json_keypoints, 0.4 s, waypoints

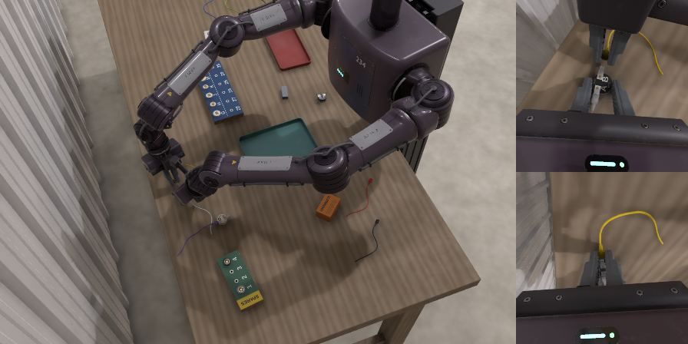R 653 -141 31, -5 25 -97, -99 -13 1, 9. L 642 -97 19, 15 -54 -83, -96 -27 0, 28. Base. Camera 849 793 1380, -26 -50 -82, -86 51 -4
{"right": {"points": [658.7, -171.5, 147.1, 667.5, -139.1, 31.0, 638.9, -142.9, 31.4]}, "left": {"points": [623.7, -31.4, 118.1, 618.8, -103.1, 19.0, 665.0, -90.2, 19.0]}, "base": [0.0, 0.0, 0.000]}

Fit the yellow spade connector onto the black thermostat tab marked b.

{"right": {"points": [658.3, -169.7, 145.3, 663.0, -137.8, 29.3, 643.0, -140.4, 29.5]}, "left": {"points": [623.4, -31.7, 118.0, 632.0, -99.5, 18.9, 651.3, -94.1, 18.9]}}
